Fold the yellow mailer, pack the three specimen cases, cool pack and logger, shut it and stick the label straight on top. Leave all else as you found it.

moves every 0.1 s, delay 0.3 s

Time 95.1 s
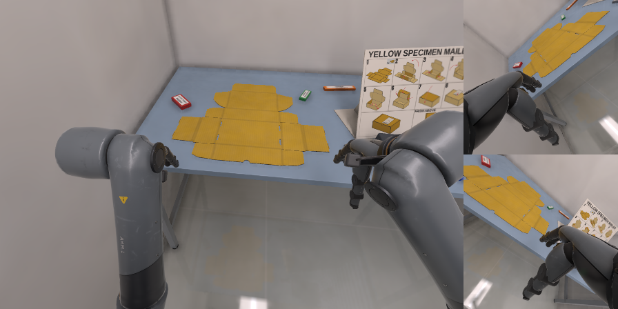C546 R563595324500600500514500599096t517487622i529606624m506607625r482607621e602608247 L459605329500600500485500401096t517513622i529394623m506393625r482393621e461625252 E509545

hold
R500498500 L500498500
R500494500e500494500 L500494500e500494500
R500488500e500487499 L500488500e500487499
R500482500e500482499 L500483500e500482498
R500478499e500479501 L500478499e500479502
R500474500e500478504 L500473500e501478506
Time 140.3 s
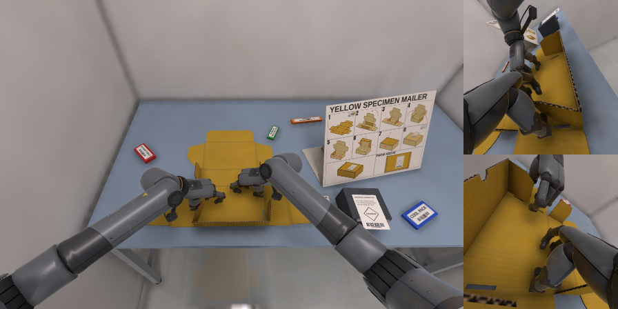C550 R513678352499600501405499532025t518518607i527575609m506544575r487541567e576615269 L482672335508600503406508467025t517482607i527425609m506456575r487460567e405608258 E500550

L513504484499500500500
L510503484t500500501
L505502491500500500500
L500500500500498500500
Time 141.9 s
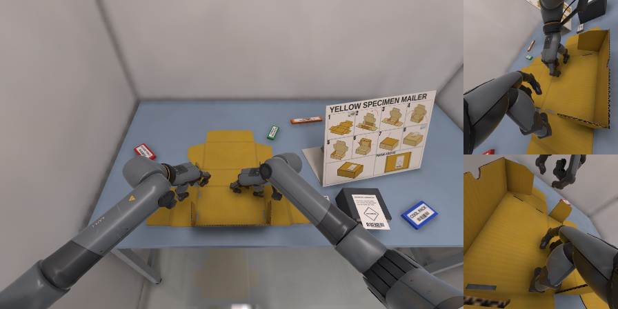C550 R513678352499600501405499532025t517518608i527575609m506544575r487541567e576615269 L467654341501600501434501425025t518482607i527425609m506456575r487460567e403610248 E500550

hold
hold
hold
Rt500499500 L501501501
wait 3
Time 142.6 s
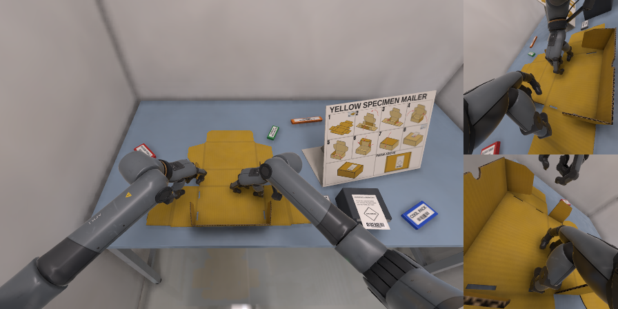C550 R513678352499600501405499532025t517518608i527575609m506544575r487541567e576615269 L467653341500600501434500425025t518482607i527425609m506456575r487460567e403610248 E500550

Le509507496
Le520515491
Le527519489
Le530519489
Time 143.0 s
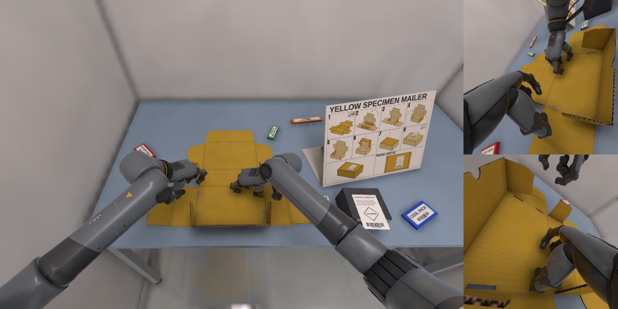C550 R513678352499600501405499532026t517517608i527575609m506544575r487541567e576615269 L467653341500600501434500425025t518482607i527425609m506456575r487460567e405611248 E500550

Le532517490
Le533515491
L500501500499500500500t499500500e526510494
L500501501e513505498
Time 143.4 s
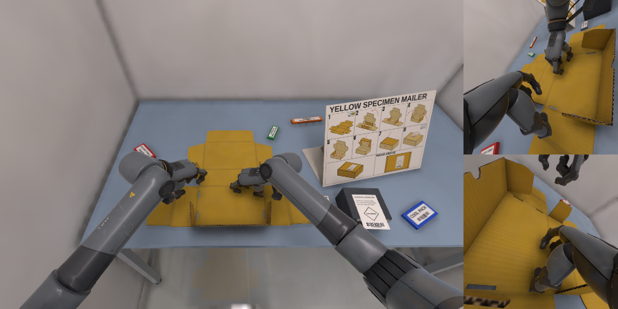C550 R513678352499600501405499532026t517517608i527575609m506544575r487541567e576615269 L467653341500600501434501425025t518482607i527425609m506456575r487460567e417619243 E500550

hold
L499501501
hold
hold
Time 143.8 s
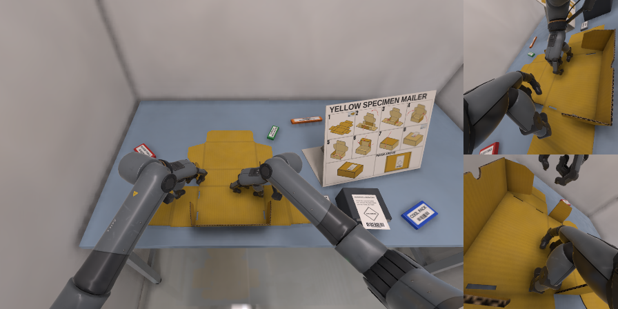C550 R513678352499600501405499532026t517517608i527575609m506544575r487541567e576615269 L467653341500600500434500425025t517482607i527425609m506456575r487460567e424622242 E500550

R500487499t500501500 L478503491502513498500
R502467499 L456505482503526495500
R508454499501499502500i500499499 L447504477504530494500e458481486
R516454495501498505500i500496498 L449505478504530494500e467482492
R527460491501498506500i500496498 L453514483503527495500e475484500
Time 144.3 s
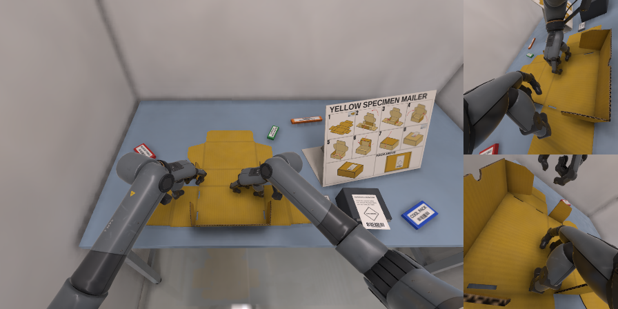C551 R513674351499600500405499532028t517517608i527579612m506544575r487541567e578614268 L460654338502600501425502434025t517482607i527425609m506456575r487460567e414619238 E500550

R536468488501498506500 L460525489501522497500e484489508
R543480483501499504500 L471538495500515499500
R544491479500500503500e524497470 L482544498499508500500
R545498477500500502500 L491530498
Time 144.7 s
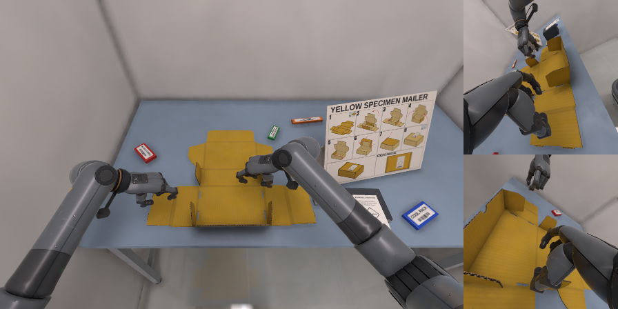C550 R524654348492600503405491529025t517518608i527576609m506544575r487541567e589612262 L438661329511599504404512474025t517482607i527425609m506456575r487460567e404613237 E500550

R546502478 L497510498500501500500
R546508478500499501500
R544514480499498501500
R541523486499494500500
